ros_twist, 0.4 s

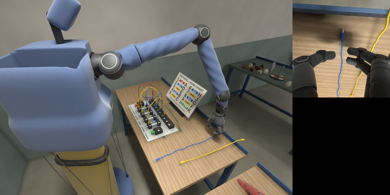R 88 -976 931, -1 -1 -100, -93 -36 1, 29, tips 0 -27 159, 15 25 160, -15 25 160. Base. Camera -722 -425 1847, 82 -1 -57, -3 -100 -2

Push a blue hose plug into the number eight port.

twist: {linear: {x: 0.017, y: -0.065, z: -0.117}, angular: {x: 0.01, y: 0.00, z: 0.03}}
gripper: {position: 0.029}
thumb: {thumb_x: 0.000, thumb_y: 0.000, thumb_z: 0.000}
index: {index_x: 0.000, index_y: 0.000, index_z: 0.000}
middle: {middle_x: 0.000, middle_y: 0.000, middle_z: 0.000}
cmd_vel: {linear: {x: 0.000, y: 0.000}, angular: {z: 0.000}}
